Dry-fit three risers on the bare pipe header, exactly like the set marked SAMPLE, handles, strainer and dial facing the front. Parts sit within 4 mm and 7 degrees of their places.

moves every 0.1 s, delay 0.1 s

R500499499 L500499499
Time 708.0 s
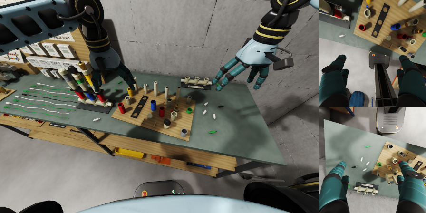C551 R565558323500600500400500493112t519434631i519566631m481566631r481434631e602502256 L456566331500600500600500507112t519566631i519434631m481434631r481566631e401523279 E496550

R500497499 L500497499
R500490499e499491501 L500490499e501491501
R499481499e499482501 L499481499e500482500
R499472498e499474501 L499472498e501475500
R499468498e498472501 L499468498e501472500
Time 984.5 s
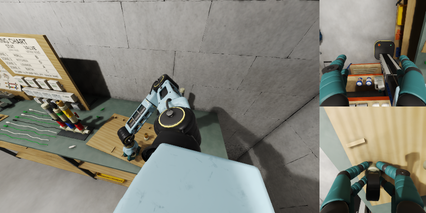C543 R457672322500600500560500580012t519486631i519515631m481514631r481485631e507567354 L424567182500600500527500596112t519566631i519434631m481434631r481566631e446541114 E426543

R501488499
R501477499i500490496
R501469500m500489496
R501469500
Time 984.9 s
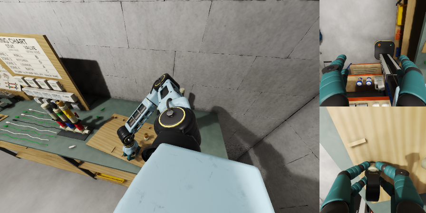C543 R457669322500600500560500580010t519487631i519513631m481513631r481485631e509566354 L424567182500600500527500596112t519566631i519434631m481434631r481566631e446541114 E426543

R501478500t500508497i500488495m500487495r500511495
Rt500509496i500487494m500486493r500513494
Rt499510496i500485494m500484493r500514494
Rr500514494
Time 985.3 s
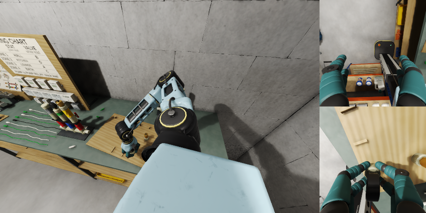C543 R457661322500600500560500580009t519488631i519513631m481513631r481486630e512563355 L424567182500600500527500596112t519566631i519434631m481434631r481566631e446541114 E426543

hold
hold
R509492511500509500500
R517484524500518500500
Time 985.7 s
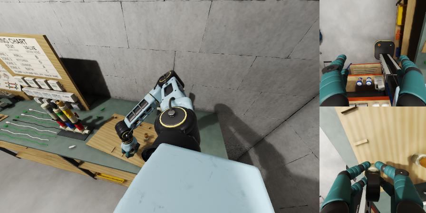C543 R457660322500600500560500580008t519488630i519513631m481512631r481486630e513563355 L424567182500600500527500596112t519566631i519434631m481434631r481566631e446541114 E426543

R526475539500529500500
R531470547500535500500
R534468552500539500500
R535467554500540499500
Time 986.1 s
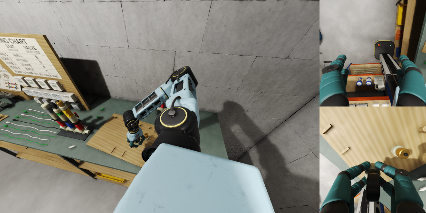C543 R466652335500600499583501556008t519488630i519513631m481512631r481486630e526558353 L424567182500600500527500596112t519566631i519434631m481434631r481566631e446541114 E426543

R535467554501541499500e549486480
R536467554501541499500e543491478
R535466554501541500500e537494478
R536467554500540500500e533495479
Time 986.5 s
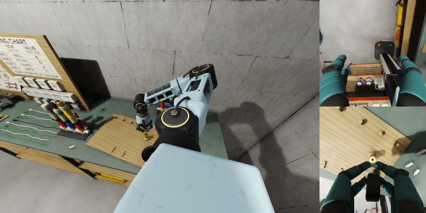C543 R477641354500600500599500512008t519488630i519512631m481512631r481486630e543553347 L424568182500600500527500596112t519566631i519434631m481434631r481566631e445541114 E426543

R536466553500541500500
R536467553500541499500
R535466553500541499500
R534466554500541499500e507499494
